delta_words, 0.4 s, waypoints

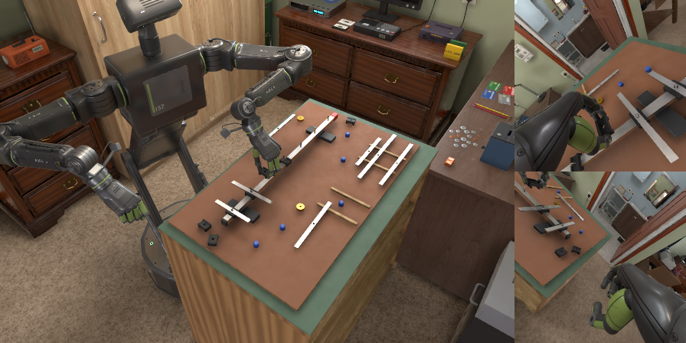R -382 914 757, 0 100 1, 89 0 -46, 15, tips 18 26 107, 17 68 107, 6 43 74, -10 40 66, -21 39 60. L 3 950 975, 0 100 -1, -74 1 68, 31, tips 15 -23 124, 24 -68 125, 6 -68 126, -10 -43 56, -22 -42 51. Base. Camera 1926, -2 70 72, 100 3 0

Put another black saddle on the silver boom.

R down 1 open 1t500500501i500500500m500500500r500500499l501500500 L right 13 away 31 tipaway 1 ccw 4 close 15t502479494i499510497m500511497r500500500l501501500 B500500500
